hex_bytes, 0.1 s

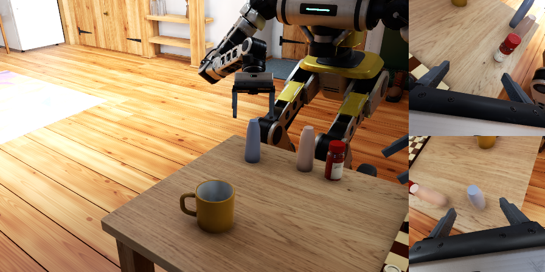R 129 407 967, -7 74 -67, -99 0 10, 92. L 423 434 717, -75 65 11, 16 2 99, 110. Camera 533, -1 44 90, 100 3 0

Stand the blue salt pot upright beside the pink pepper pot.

8028018D18008008002A9800800800800800800000
